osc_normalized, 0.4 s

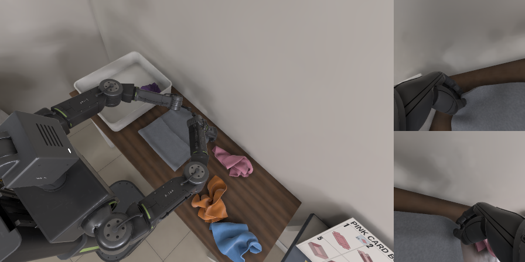R 666 -117 823, 0 -1 -100, 78 -62 1, 0, tips 13 38 102, 18 49 105, 4 46 104, -11 43 102, -24 45 92. L 672 136 824, 1 1 -100, -79 -61 -1, 1, tips 14 -35 103, 18 -49 105, 4 -48 104, -11 -44 103, -24 -46 91. Base. Camera 179 -315 1828, 40 23 -89, 69 -71 13

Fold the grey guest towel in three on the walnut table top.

[-0.050, -0.004, 0.156, -0.022, -0.062, 0.142, 1.00, 0.000, 0.000, 0.000, 0.000, 0.000, 0.000, 0.000, 0.000, 0.000, 0.000, 0.000, 0.000, 0.000, 0.000, 0.000, -0.062, 0.011, 0.157, 0.029, -0.054, -0.129, 1.00, 0.000, 0.000, 0.000, 0.000, 0.000, 0.000, 0.000, 0.000, 0.000, 0.000, 0.000, 0.000, 0.000, 0.000, 0.000, 0.000, 0.000, 0.000]
